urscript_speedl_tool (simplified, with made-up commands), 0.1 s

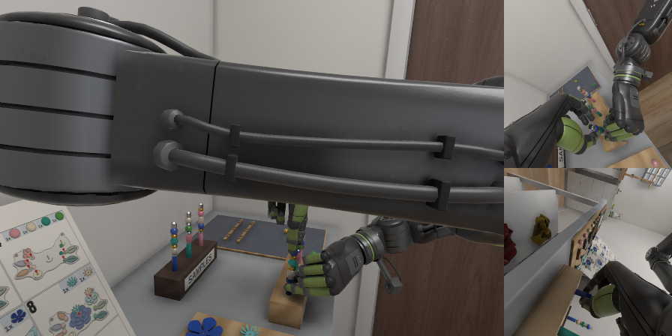R 86 334 525, -89 37 27, -29 -1 -96, 0, tips 15 37 124, 16 57 125, 7 45 63, -10 43 56, -22 42 51. L 84 249 525, -1 100 -2, -25 -2 -97, 20, tips 15 -30 124, 24 -64 125, 7 -65 125, -10 -40 66, -21 -40 59. Base. Camera 404, 1 21 98, 100 -3 0

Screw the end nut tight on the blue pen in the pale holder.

right: speedl(in_tool([0.000, 0.000, 0.000, 0.00, 0.00, 0.00]), a=5)
right: rq_move(255)
right: set_thumb([0.000, 0.000, 0.000])
right: set_index([0.000, 0.000, 0.000])
right: set_middle([0.000, 0.000, 0.000])
right: set_ring([0.000, 0.000, 0.000])
right: set_little([0.000, 0.000, 0.000])
left: speedl(in_tool([0.003, -0.003, -0.002, 0.01, 0.00, -1.50]), a=5)
left: rq_move(202)
left: set_thumb([0.000, 0.000, 0.000])
left: set_index([0.000, 0.000, 0.000])
left: set_middle([0.000, 0.000, 0.000])
left: set_ring([0.000, 0.000, 0.000])
left: set_little([0.000, 0.000, 0.000])
set_base([0.000, 0.000, 0.00])
